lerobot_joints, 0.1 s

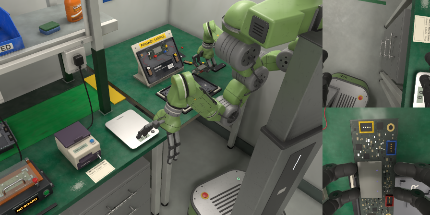R joints -14 17 29 62 131 131 -49, 577 -73 824, 6 0 -100, -96 -27 -6, 44, tips 18 -31 133, 18 29 131, -18 30 130, -18 -30 131. L joints 94 -38 58 119 108 161 -145, 58 508 967, -3 38 -93, 93 34 11, 126, tips 18 74 147, 18 -74 147, -18 -74 147, -18 74 147. Torso joints 683. Base. Camera -542 844 1746, 65 -38 -65, -48 -88 3
{"right_j1.pos": -14.4, "right_j2.pos": 16.6, "right_j3.pos": 29.0, "right_j4.pos": 62.3, "right_j5.pos": 131.3, "right_j6.pos": 131.3, "right_j7.pos": -49.1, "right_grip.pos": 35, "right_thumb_x.pos": 18.4, "right_thumb_y.pos": -31.1, "right_thumb_z.pos": 132.6, "right_index_x.pos": 18.4, "right_index_y.pos": 29.4, "right_index_z.pos": 130.6, "right_middle_x.pos": -18.4, "right_middle_y.pos": 29.5, "right_middle_z.pos": 130.4, "right_ring_x.pos": -18.4, "right_ring_y.pos": -30.3, "right_ring_z.pos": 131.1, "left_j1.pos": 94.4, "left_j2.pos": -37.6, "left_j3.pos": 58.2, "left_j4.pos": 119.0, "left_j5.pos": 108.2, "left_j6.pos": 161.4, "left_j7.pos": -144.9, "left_grip.pos": 100, "left_thumb_x.pos": 18.4, "left_thumb_y.pos": 74.0, "left_thumb_z.pos": 146.6, "left_index_x.pos": 18.4, "left_index_y.pos": -74.1, "left_index_z.pos": 146.5, "left_middle_x.pos": -18.4, "left_middle_y.pos": -74.1, "left_middle_z.pos": 146.5, "left_ring_x.pos": -18.4, "left_ring_y.pos": 74.1, "left_ring_z.pos": 146.5, "t1.pos": 683.2, "forward.pos": 0.0, "left.pos": 0.0, "turn_left.pos": 0.0}

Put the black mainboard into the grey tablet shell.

{"right_j1.pos": -20.8, "right_j2.pos": 16.8, "right_j3.pos": 27.0, "right_j4.pos": 63.8, "right_j5.pos": 132.9, "right_j6.pos": 128.4, "right_j7.pos": -40.8, "right_grip.pos": 23, "right_thumb_x.pos": 18.4, "right_thumb_y.pos": -27.8, "right_thumb_z.pos": 131.9, "right_index_x.pos": 18.4, "right_index_y.pos": 22.3, "right_index_z.pos": 127.8, "right_middle_x.pos": -18.4, "right_middle_y.pos": 22.3, "right_middle_z.pos": 127.8, "right_ring_x.pos": -18.4, "right_ring_y.pos": -20.3, "right_ring_z.pos": 127.1, "left_j1.pos": 94.4, "left_j2.pos": -37.6, "left_j3.pos": 58.2, "left_j4.pos": 119.0, "left_j5.pos": 108.2, "left_j6.pos": 161.4, "left_j7.pos": -144.9, "left_grip.pos": 100, "left_thumb_x.pos": 18.4, "left_thumb_y.pos": 74.0, "left_thumb_z.pos": 146.6, "left_index_x.pos": 18.4, "left_index_y.pos": -74.1, "left_index_z.pos": 146.5, "left_middle_x.pos": -18.4, "left_middle_y.pos": -74.1, "left_middle_z.pos": 146.5, "left_ring_x.pos": -18.4, "left_ring_y.pos": 74.1, "left_ring_z.pos": 146.5, "t1.pos": 683.3, "forward.pos": -0.1, "left.pos": 0.1, "turn_left.pos": 0.0}
